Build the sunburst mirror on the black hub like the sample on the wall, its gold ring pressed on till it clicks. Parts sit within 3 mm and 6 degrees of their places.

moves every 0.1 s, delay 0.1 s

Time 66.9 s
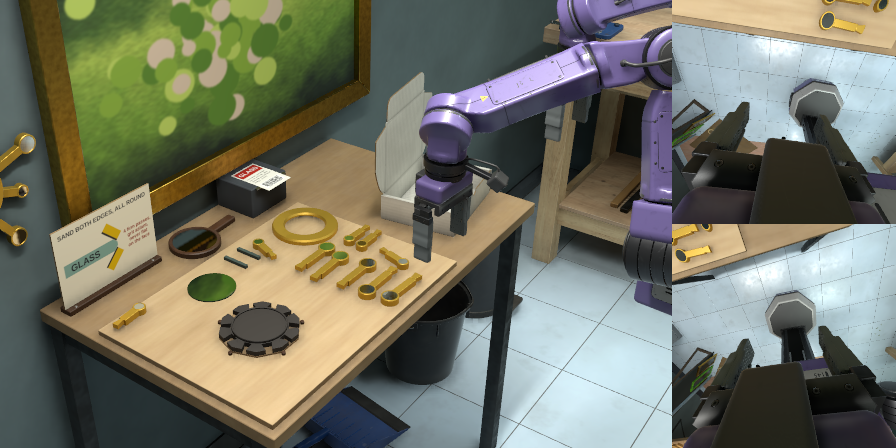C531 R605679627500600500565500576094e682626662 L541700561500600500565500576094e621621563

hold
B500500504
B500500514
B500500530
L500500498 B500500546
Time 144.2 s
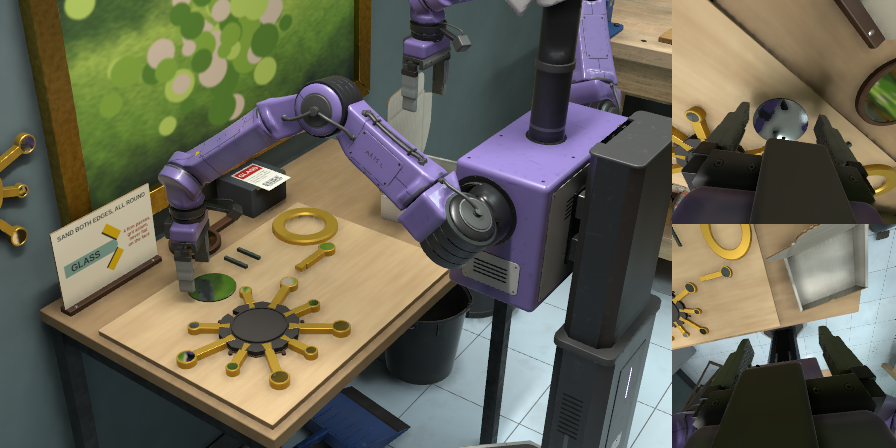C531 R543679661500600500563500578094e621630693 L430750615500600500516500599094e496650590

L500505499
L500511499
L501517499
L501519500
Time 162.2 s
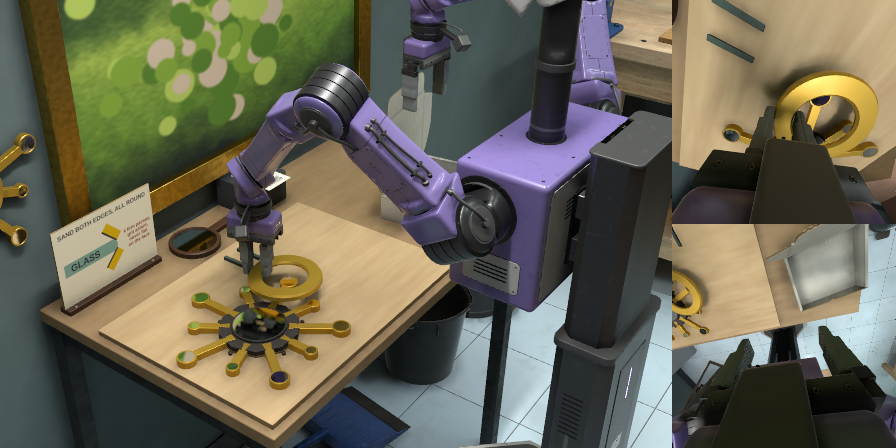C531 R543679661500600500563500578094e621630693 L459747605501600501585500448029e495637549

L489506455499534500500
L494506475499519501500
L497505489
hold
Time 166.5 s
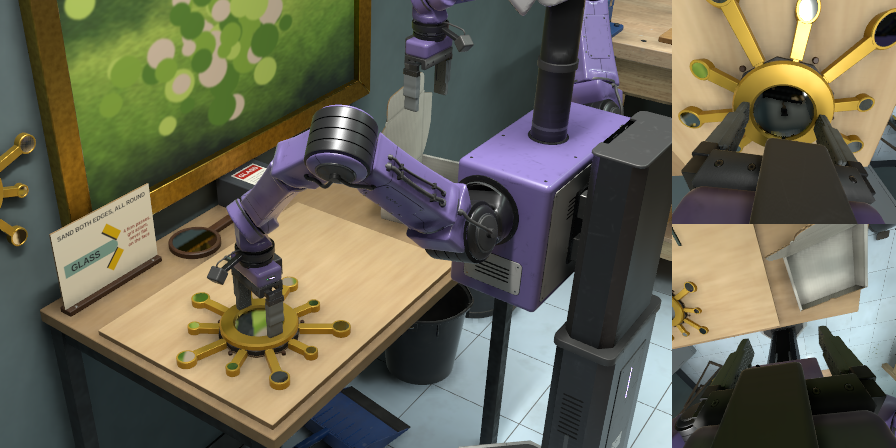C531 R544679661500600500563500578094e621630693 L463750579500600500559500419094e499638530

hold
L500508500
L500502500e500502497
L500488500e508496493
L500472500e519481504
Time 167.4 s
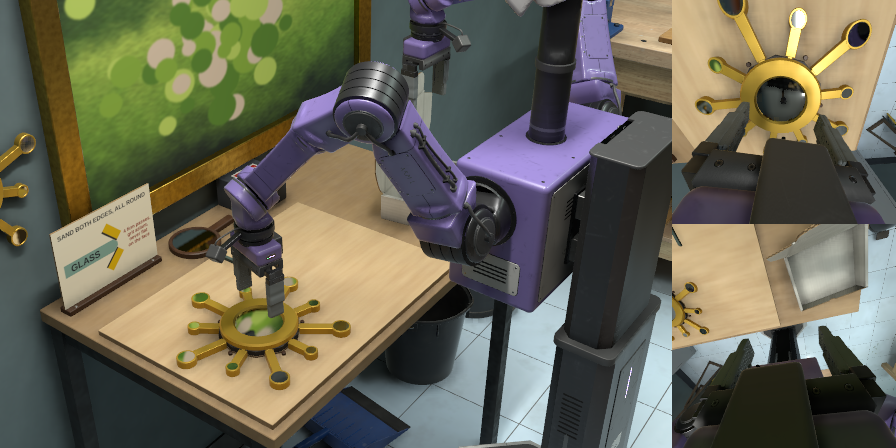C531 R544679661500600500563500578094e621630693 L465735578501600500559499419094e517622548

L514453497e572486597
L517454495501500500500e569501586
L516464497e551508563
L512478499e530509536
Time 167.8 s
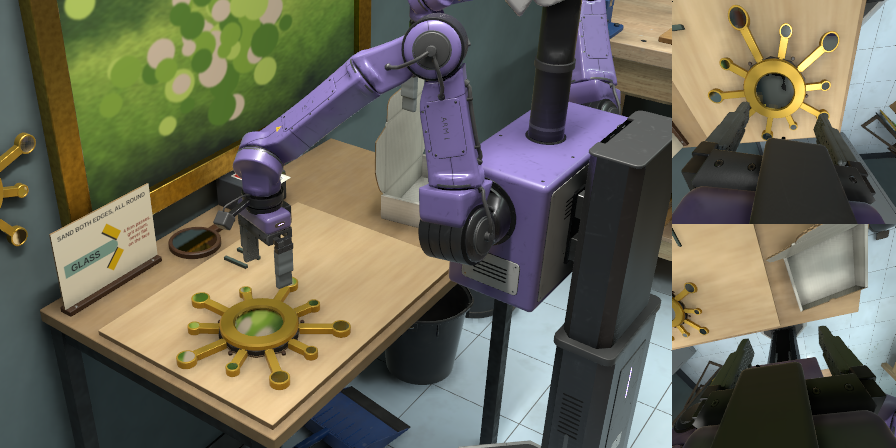C531 R543679661500600500563500578094e621630693 L470719576500600500559500419094e541620577

L506491499e512505516
hold
hold
L500500500500500500500
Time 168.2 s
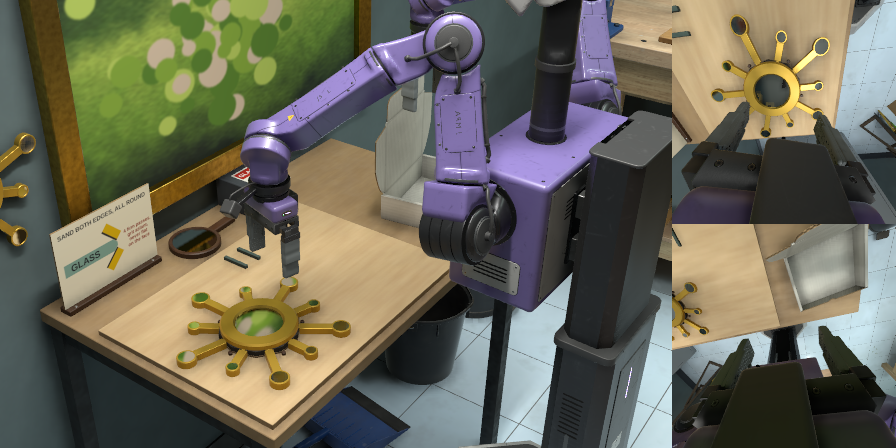C531 R543679661500600500563500578094e621630693 L471717576501600500559500419094e544621581

L501500500
hold
hold
hold
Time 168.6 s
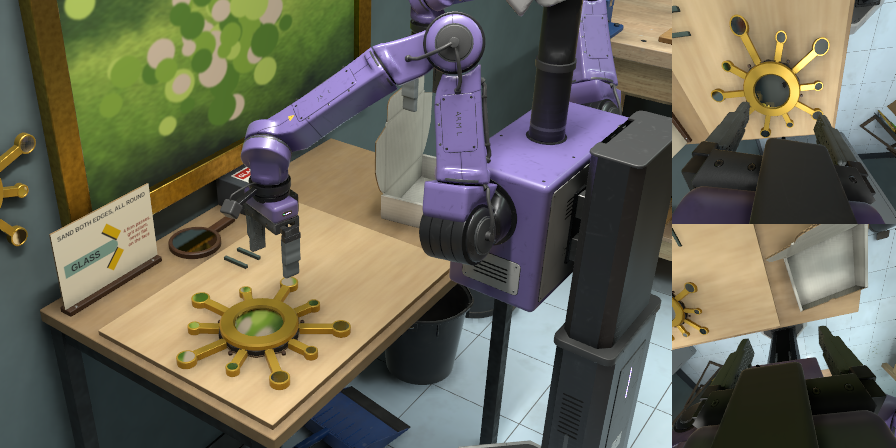C531 R543679661500600500563500578094e621630693 L471717576500600500559500419094e544621581

L500500500
hold
hold
hold
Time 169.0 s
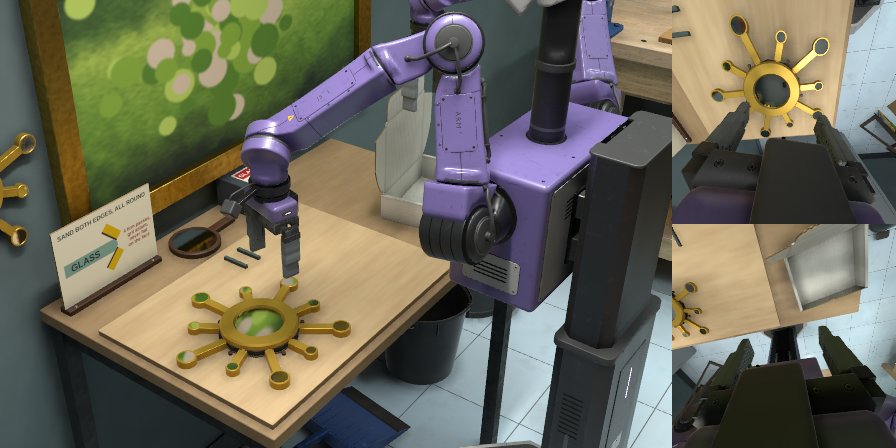C531 R543679661500600500563500578094e621630693 L471717576500600500559500419094e544621581

hold
hold
hold
hold
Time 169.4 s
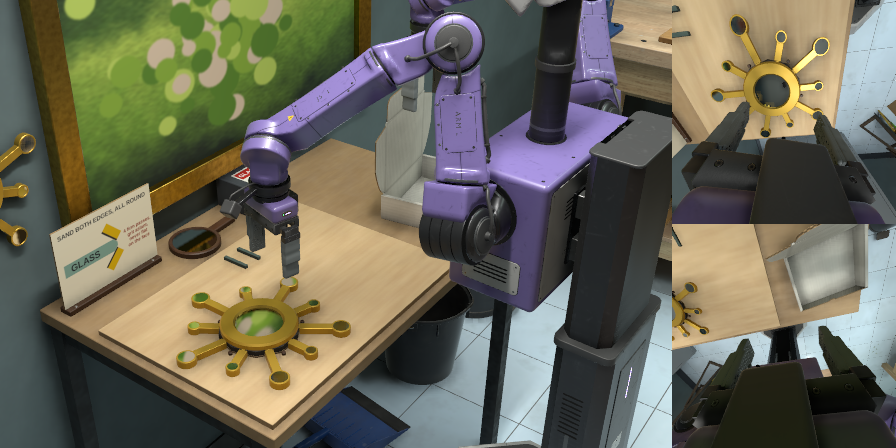C531 R543679661500600500563500578094e621630693 L471717576500600500559500419094e544621581

done
